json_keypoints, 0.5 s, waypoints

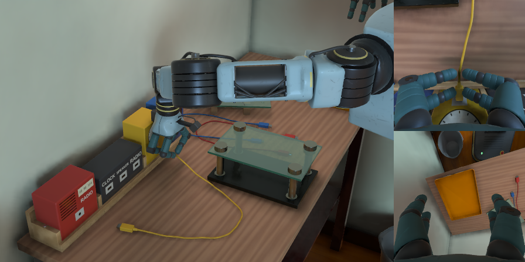R 361 -393 1078, 0 0 -100, 0 100 0, 112, tips 19 -66 131, 19 66 131, -19 66 131, -19 -66 131. L 499 289 817, -2 1 -100, -23 97 1, 6, tips 19 12 109, 19 -11 109, -19 -12 109, -19 12 109. Base. Camera -352 1058 1599, 60 -61 -52, -71 -70 1
{"right": {"points": [361.2, -393.4, 1198.1, 361.2, -459.2, 1078.1, 361.4, -327.5, 1078.2], "thumb": [18.6, -65.9, 131.1], "index": [18.6, 65.7, 131.2], "middle": [-18.6, 65.7, 131.2], "ring": [-18.6, -65.7, 131.2]}, "left": {"points": [500.4, 288.0, 936.7, 495.4, 301.7, 816.9, 501.6, 275.9, 816.6], "thumb": [18.6, 11.5, 109.3], "index": [18.6, -11.1, 109.2], "middle": [-18.6, -12.2, 109.4], "ring": [-18.6, 12.2, 109.5]}, "base": [0.0, 0.0, 0.000]}

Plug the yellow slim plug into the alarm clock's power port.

{"right": {"points": [362.9, -392.9, 1197.6, 362.9, -458.9, 1077.7, 363.0, -327.2, 1077.6]}, "left": {"points": [506.0, 289.7, 936.2, 501.1, 303.4, 816.3, 507.3, 277.5, 816.1], "thumb": [18.6, 11.7, 109.4], "index": [18.6, -11.4, 109.4], "middle": [-18.6, -0.2, 101.4], "ring": [-18.6, 0.2, 101.4]}, "base": [0.0, -0.1, 0.000]}
